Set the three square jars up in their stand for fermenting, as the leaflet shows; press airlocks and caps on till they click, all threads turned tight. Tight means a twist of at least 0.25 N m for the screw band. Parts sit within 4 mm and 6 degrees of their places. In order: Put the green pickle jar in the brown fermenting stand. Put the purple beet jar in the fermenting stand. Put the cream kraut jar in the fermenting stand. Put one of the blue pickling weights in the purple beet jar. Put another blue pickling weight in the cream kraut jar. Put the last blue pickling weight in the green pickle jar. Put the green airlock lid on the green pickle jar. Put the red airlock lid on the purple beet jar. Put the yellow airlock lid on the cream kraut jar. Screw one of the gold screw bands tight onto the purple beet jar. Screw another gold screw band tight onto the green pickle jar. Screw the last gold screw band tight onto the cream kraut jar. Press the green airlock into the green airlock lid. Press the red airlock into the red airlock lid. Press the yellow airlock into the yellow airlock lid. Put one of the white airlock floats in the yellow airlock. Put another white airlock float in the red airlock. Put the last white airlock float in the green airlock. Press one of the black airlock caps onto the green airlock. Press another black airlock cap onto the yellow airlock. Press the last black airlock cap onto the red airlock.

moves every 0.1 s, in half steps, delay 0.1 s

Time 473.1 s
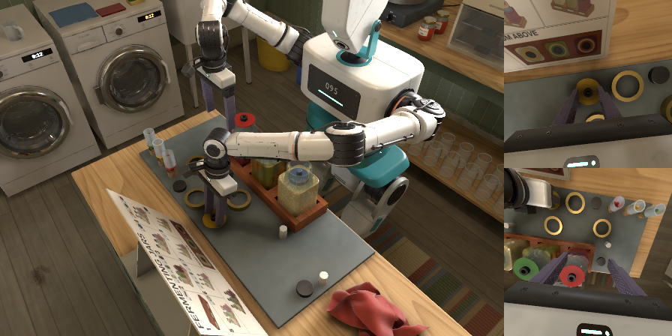C546 R466688477501600500440500580099e471629552 L463731420486599490440500580045e545653410

R412592491
R428602493e477544492 L500500500500500500470
R446610495e479546494
R467604498e482542496
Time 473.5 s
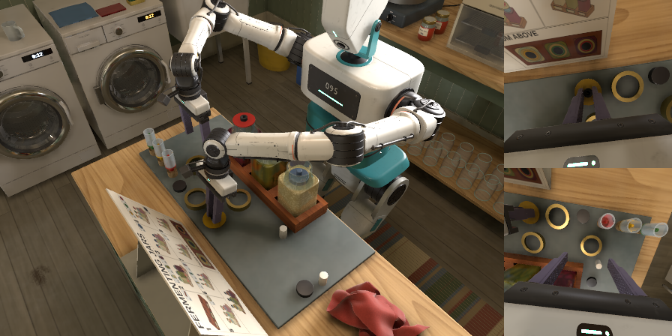C546 R449709476501600501440500580099e465640549 L463731420486599490440500580021e544653410

R484590498 L500492500
R494552498 L502460501e504474506
L502422501
L516392504
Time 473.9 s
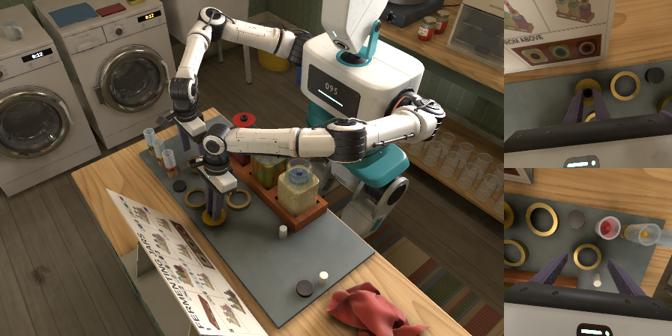C546 R446725475500600500440500580099e461647548 L463722420486598490440500580021e546648411

L532382505
L555388507
L577400511
L598418512e580438468
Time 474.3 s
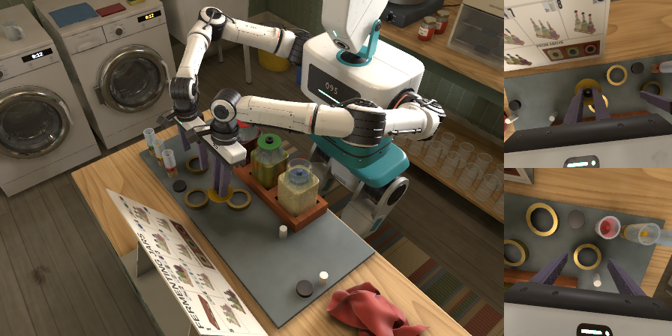C546 R446725475500600500440500580099e462647548 L472700422486598489440500580021e552638409

L612434515e590444465
L617442517e592456465
L620446516e592466470
L620450516e593474474
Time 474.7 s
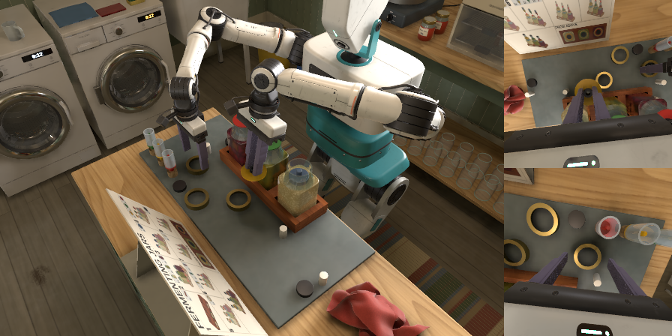C546 R446724475500600500440500580099e461647548 L496685425485598489441500580021e572626402

L617458517e589482479
L601480516e575492481
L579504510
L543510505
